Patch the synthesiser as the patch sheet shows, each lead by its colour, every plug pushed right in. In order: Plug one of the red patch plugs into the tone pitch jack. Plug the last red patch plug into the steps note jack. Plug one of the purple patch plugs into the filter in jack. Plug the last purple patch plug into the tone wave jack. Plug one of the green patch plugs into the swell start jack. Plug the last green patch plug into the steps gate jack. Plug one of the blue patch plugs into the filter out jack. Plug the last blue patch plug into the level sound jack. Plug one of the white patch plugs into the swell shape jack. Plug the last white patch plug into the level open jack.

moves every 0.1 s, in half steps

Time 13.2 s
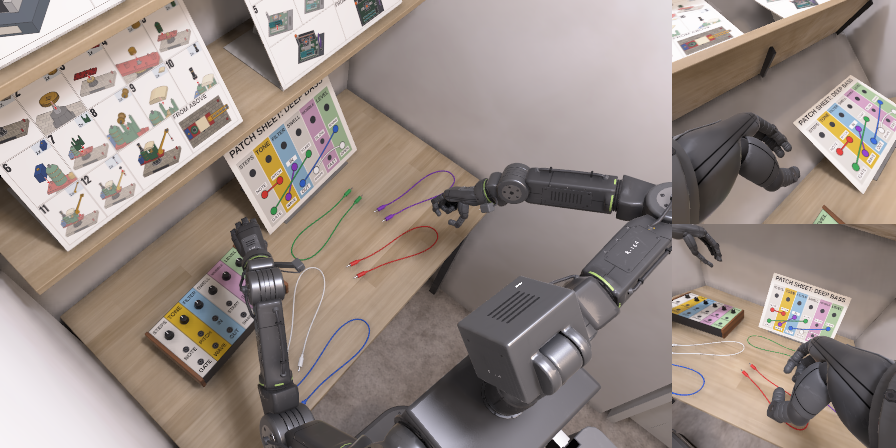C559 R580776419476591466429508570012t514522590i515557591m505537562r492534556l482533550e670709385 L469772404495585553541550423022t513478604i518444605m503443605r490443602l477441592e491784299

R470514500502506501500 L493492491503488493500e499500497
R441528501502514501500 L487486486507476488500e496500494
R418540504506520502500 L482482481513466484500e491500490
R398552509507526503500 L475482476517454481500e495502487
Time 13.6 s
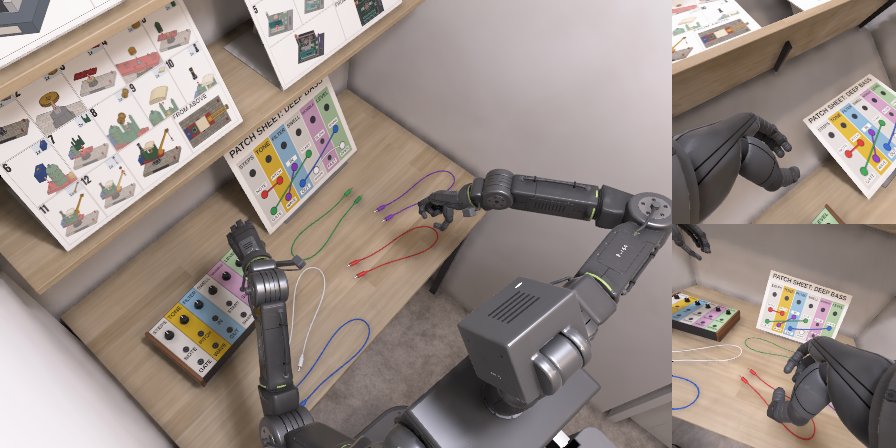C559 R570781420473591468434507575012t514522590i515557591m505537562r492534556l482533550e668724389 L467770403494583556554550432022t513478604i518444605m503443605r490443602l477441592e491784298

R386562512509530504500 L472482473522448479500e498504488
R389578509509530504500 L474484474523448482500e508506492
R400594505507526503500 L476488475524452484500e511508496
R423612502507520503500 L481492479520462489500e509506499
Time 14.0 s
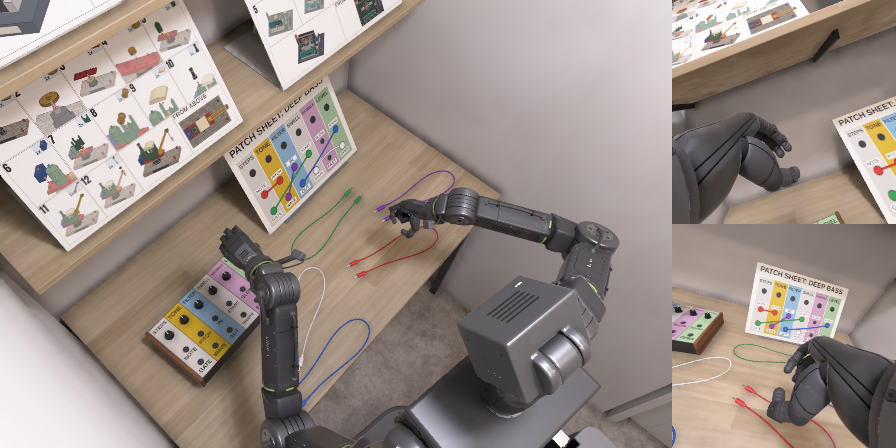C559 R555792422468591475445503584012t514522590i515557591m505537562r492534556l482533550e654756391 L463767399486577562574550454022t513478604i518443605m503443605r490443602l477441592e492785296

R442628499506514502500 L487494484514472493500e504504500
R455638498504510502500 L493496491509484495500e502500501
R463642499504508502500
R469638502503508503500
